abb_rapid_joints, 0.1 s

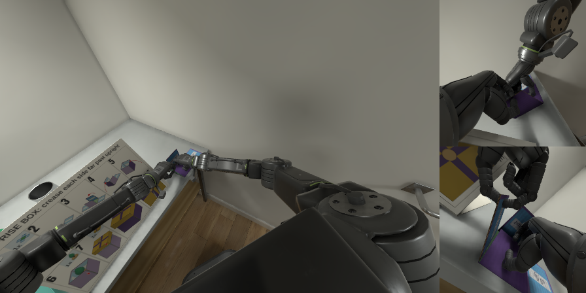R joints 41 24 -70 69 22 -12 30, 602 -36 12, 32 24 -91, 73 55 40, 11, tips 15 23 91, 15 56 91, 6 37 62, -8 34 56, -18 32 50. L joints 51 32 -85 87 14 -15 49, 551 2 64, 27 -32 -91, -64 64 -42, 0, tips 14 -33 91, 16 -42 92, 6 -37 53, -9 -36 47, -18 -35 43. Torso joints 778. Base. Head -26 49. Camera 123 -34 666, 59 -29 -75, -44 -90 0
T_ROB_R: MoveAbsJ [41.0,24.3,-70.3,68.8,21.7,-12.2,30.3], vmax, fine, tool0;
T_ROB_R: g_MoveTo 11.4;
T_ROB_R: Set_thumb [14.6,22.5,91.0];
T_ROB_R: Set_index [14.6,56.2,91.4];
T_ROB_R: Set_middle [5.5,36.9,62.0];
T_ROB_R: Set_ring [-8.0,34.1,55.9];
T_ROB_R: Set_little [-17.7,32.5,50.3];
T_ROB_L: MoveAbsJ [51.1,32.4,-85.5,87.1,14.4,-15.1,49.5], vmax, fine, tool0;
T_ROB_L: g_MoveTo 0.0;
T_ROB_L: Set_thumb [14.0,-32.6,90.5];
T_ROB_L: Set_index [16.2,-42.2,91.9];
T_ROB_L: Set_middle [5.8,-37.4,52.7];
T_ROB_L: Set_ring [-8.6,-35.8,46.8];
T_ROB_L: Set_little [-18.3,-35.1,42.7];
Set_torso [777.9];
Set_base [0.0,0.0,0.0];
Set_head [-25.8,48.6];

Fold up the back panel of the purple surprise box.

T_ROB_R: MoveAbsJ [32.2,23.1,-57.2,71.0,12.5,-3.4,28.1], vmax, fine, tool0;
T_ROB_R: g_MoveTo 15.6;
T_ROB_R: Set_thumb [14.6,18.0,92.1];
T_ROB_R: Set_index [15.1,56.1,91.9];
T_ROB_R: Set_middle [5.5,36.9,61.7];
T_ROB_R: Set_ring [-8.1,34.1,55.6];
T_ROB_R: Set_little [-17.6,32.5,50.3];
T_ROB_L: MoveAbsJ [51.2,32.4,-85.6,87.0,14.5,-15.1,49.5], vmax, fine, tool0;
T_ROB_L: Set_thumb [18.5,-53.7,74.6];
T_ROB_L: Set_index [21.3,-21.9,72.5];
T_ROB_L: Set_middle [5.8,-36.9,53.4];
T_ROB_L: Set_ring [-8.9,-35.1,47.4];
T_ROB_L: Set_little [-17.9,-35.1,42.7];
Set_base [-0.1,0.1,0.0];
Set_head [-25.7,48.6];
